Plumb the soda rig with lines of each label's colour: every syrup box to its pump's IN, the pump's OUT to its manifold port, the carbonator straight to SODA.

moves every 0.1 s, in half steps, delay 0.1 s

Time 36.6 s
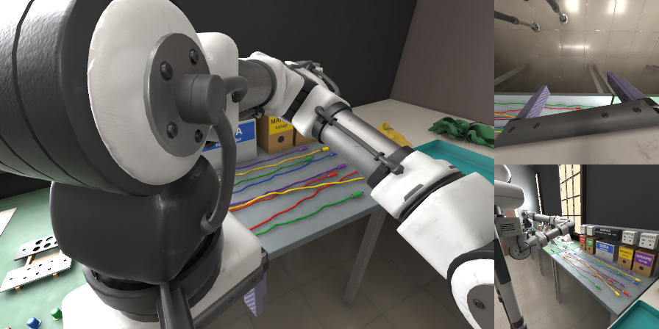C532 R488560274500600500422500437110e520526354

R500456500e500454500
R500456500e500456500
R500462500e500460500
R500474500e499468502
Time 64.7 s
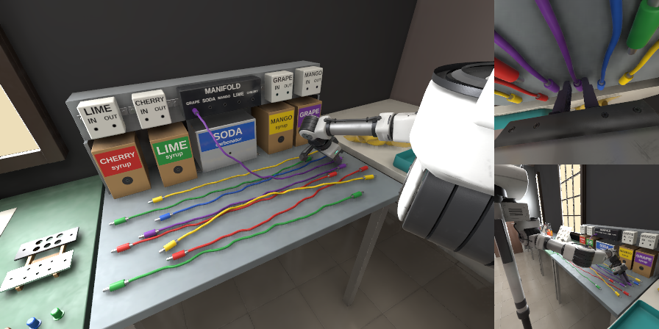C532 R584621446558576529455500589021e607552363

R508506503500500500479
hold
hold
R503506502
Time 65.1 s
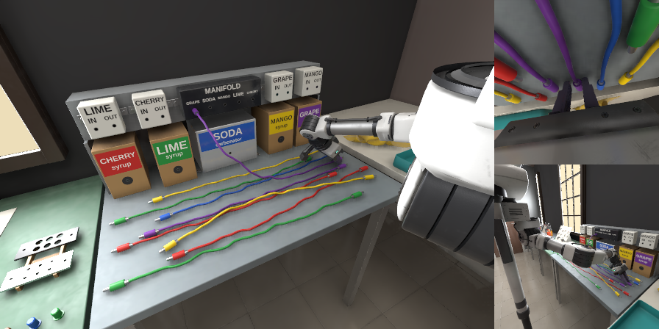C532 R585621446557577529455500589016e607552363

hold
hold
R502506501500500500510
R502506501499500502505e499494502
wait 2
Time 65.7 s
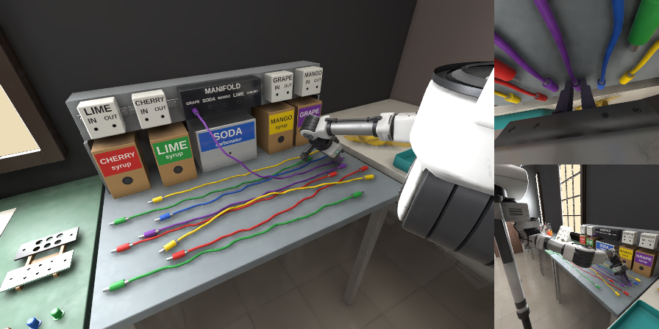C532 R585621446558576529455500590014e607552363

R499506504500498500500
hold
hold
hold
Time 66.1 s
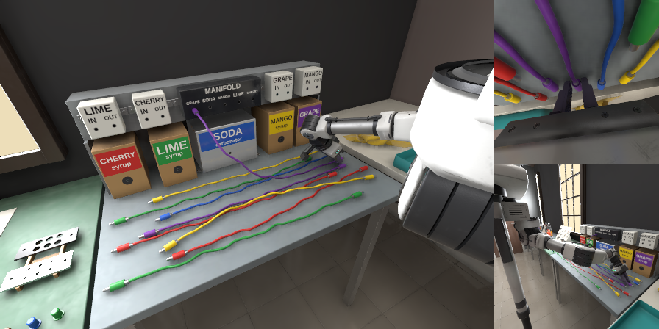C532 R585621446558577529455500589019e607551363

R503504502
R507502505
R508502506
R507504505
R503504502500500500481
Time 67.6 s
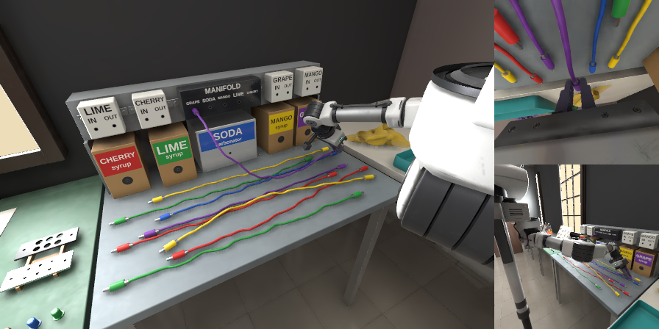C532 R583606447553577536443500583014e610544362

R432410511500426500500
R428414509498422499500
R427416508500422500500e531454465
R428416506499422502500e528454466
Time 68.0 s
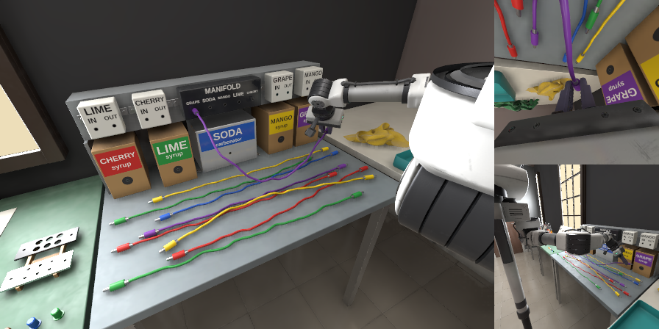C532 R569588449529577558410501544014e617532356

R426418505499422502500e519456472
R425418507499422502500e512464479
R424420509500424500500
R426428520500430500500
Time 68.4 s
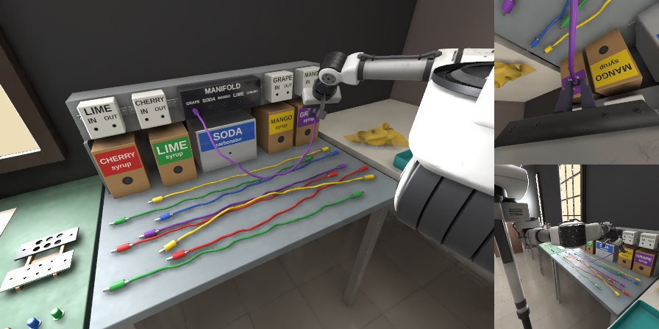C532 R554571450495577564400500492014e621523351

R433444531500440500500
R448474547499462502500e467506538
R469498552
R487506537
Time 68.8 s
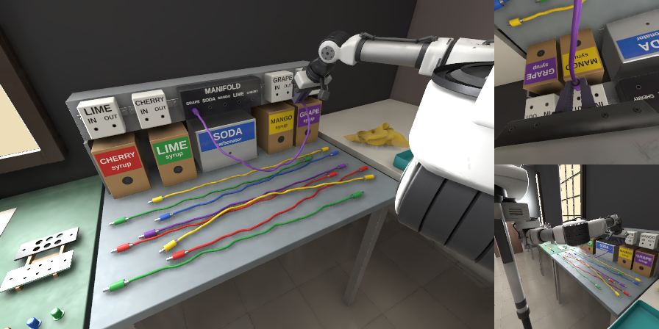C532 R542562458473577558409499458014e617523355

hold
hold
hold
hold
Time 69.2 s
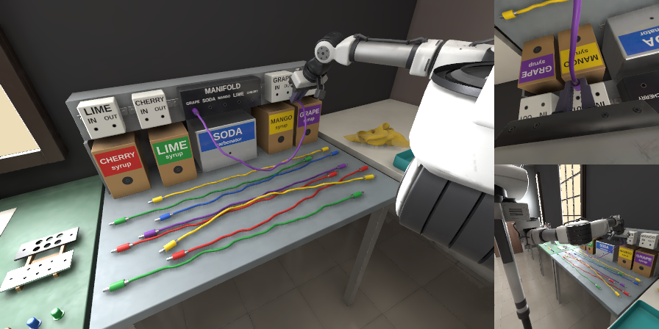C532 R541562461473577558409500458014e614523358

R500502500
hold
hold
hold
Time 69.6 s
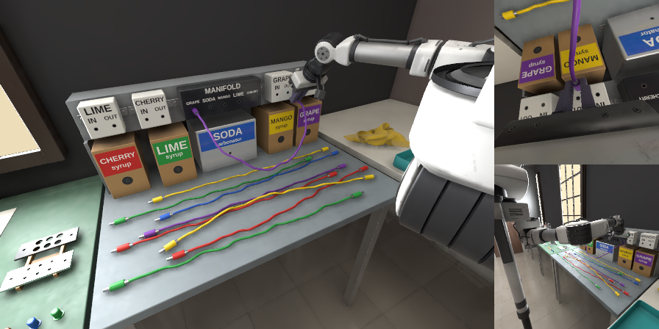C532 R541562461473577558409500458014e614523358

hold
hold
hold
hold
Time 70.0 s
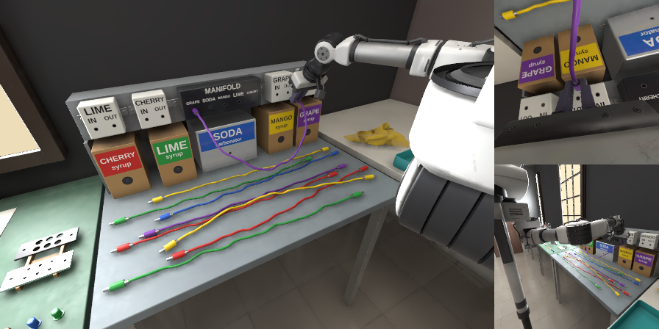C532 R541562461473577558409500458014e614523358

R503486517
R503476531
R498480535
R490492529
R489498527
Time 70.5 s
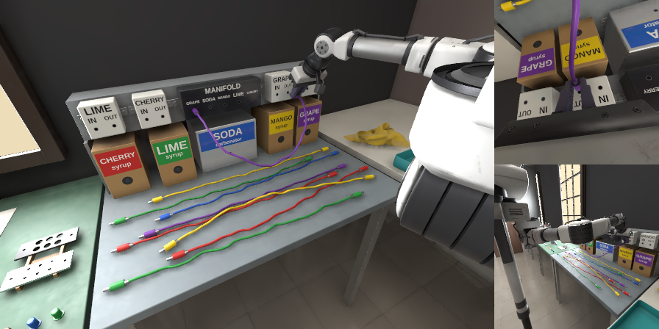C532 R542559466473577558409499458014e611523360

R489500524
R493500514
hold
R498500503
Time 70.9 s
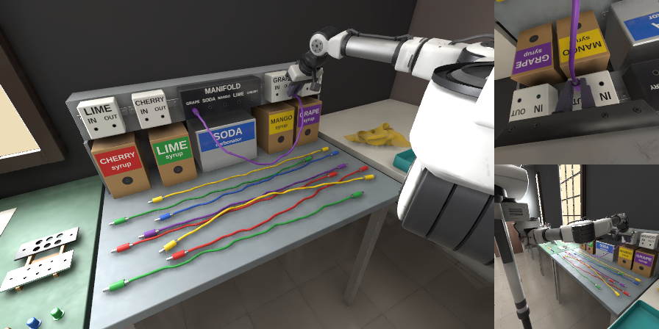C532 R540559470473577558409499458014e608524364

hold
hold
hold
hold
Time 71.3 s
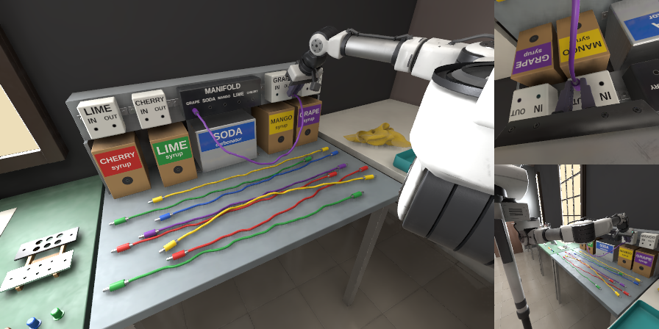C532 R540559470473577558409500458014e607524364

R494502513e491492506
R491504520e485496511
R488504525
R488506525
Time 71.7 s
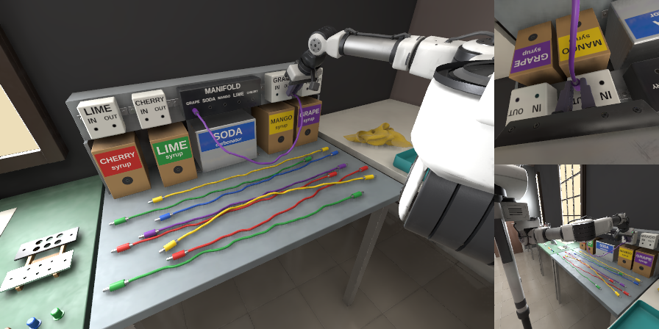C532 R539559471473577557409500458015e606523364

R488504525498500499500
R488502525497500498500
R488500525
R488500525504500501500
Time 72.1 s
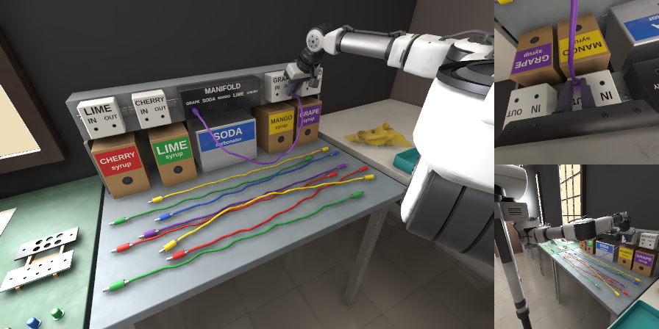C532 R539559471475581553409499458015e603522366

hold
hold
R494500513513502506500
R498500499517502507500
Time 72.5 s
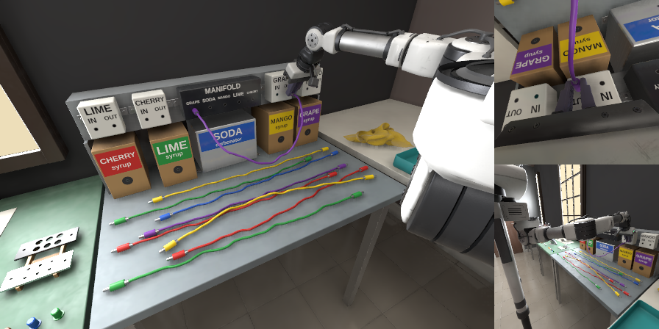C532 R539559471475582552409500458014e602522367

R499500497
hold
hold
R498498499503498502514
hold
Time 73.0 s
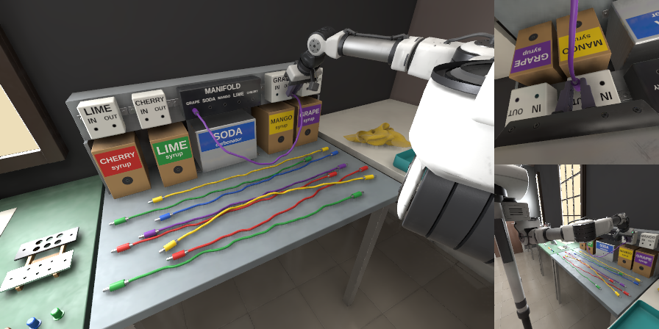C532 R539559471474577558409500459014e606523365

hold
hold
hold
R500502500
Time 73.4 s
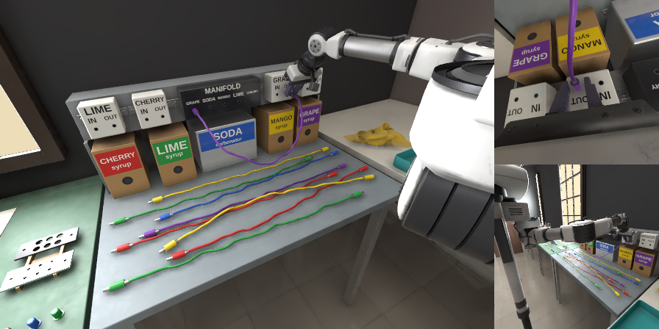C532 R539559471473577558409500458028e607523364

hold
hold
hold
R506472480e511476488
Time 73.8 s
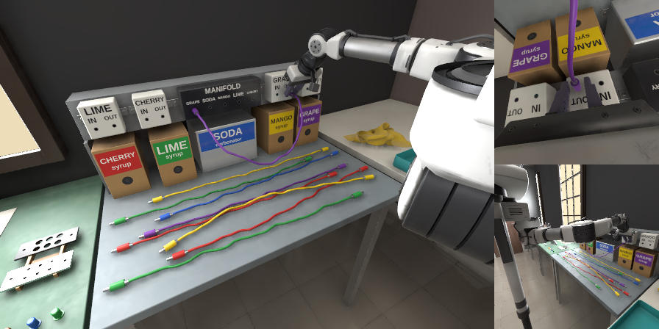C532 R539559471473576559409500458028e607524364

R508448457498500499500
R485446429497500498500
R452470414494498498500
R423490407494494498500e503470488
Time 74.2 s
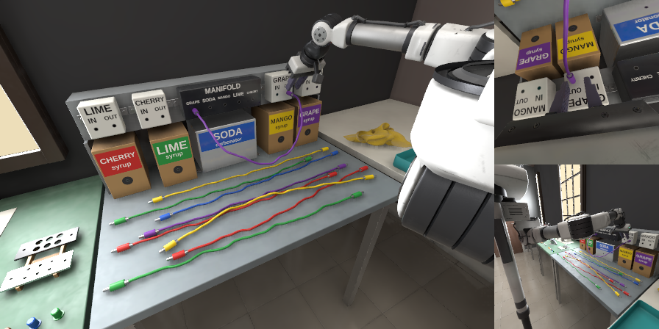C532 R538551461473577558409500458028e610518360

R411502403494490498500e496472495
R406508400493486495500e488476504
R403512400493482495500e480482511
R403518400493478495500e478488514
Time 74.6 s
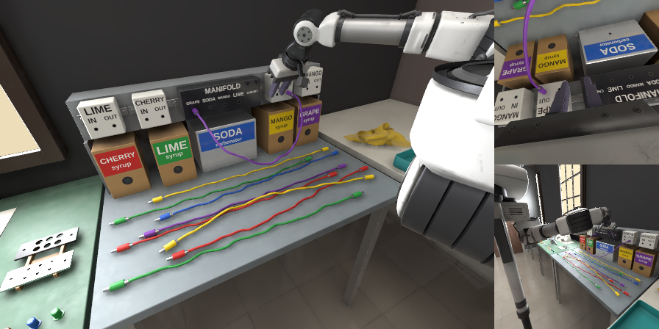C532 R522551444471580553412500452028e610513359

R402522399492474497500e475496519
R403528400492470497500e470498523
R405534401493468495500
R407540402493464495500
